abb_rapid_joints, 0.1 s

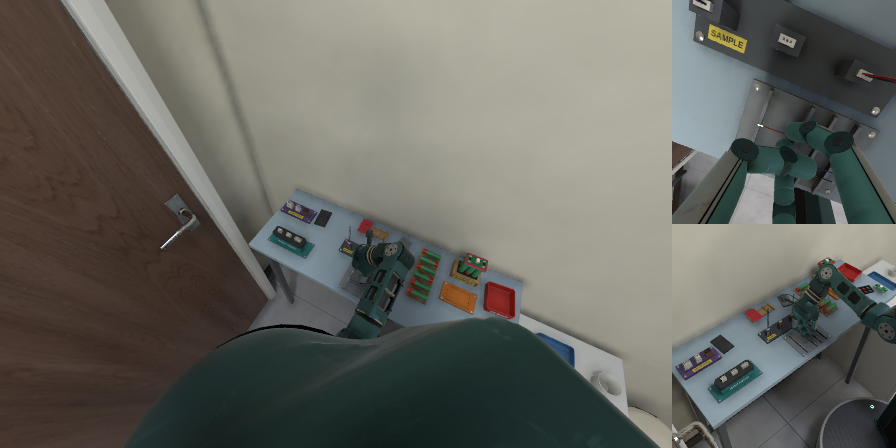R joints 65 13 85 45 -91 100, 326 -314 31, 10 3 -99, -94 -31 -10, 14, tips 0 22 122, 10 6 153, -11 6 152. Torso joints 720. Base. Head -35 55. Camera 89 -41 824, 47 -33 -82, -57 -82 0
MoveAbsJ [65.5,13.3,85.0,45.4,-91.3,100.1], vmax, fine, tool0;
g_MoveTo 13.9;
Set_thumb [0.0,22.3,121.9];
Set_index [9.6,5.5,152.9];
Set_middle [-10.7,6.2,152.5];
Set_torso [720.0];
Set_base [0.0,0.0,0.0];
Set_head [-34.9,55.0];

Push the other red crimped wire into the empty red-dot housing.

MoveAbsJ [65.5,13.4,85.5,45.5,-91.7,100.5], vmax, fine, tool0;
g_MoveTo 14.3;
Set_thumb [0.0,22.3,124.0];
Set_index [9.5,5.5,153.1];
Set_middle [-11.6,6.1,152.3];
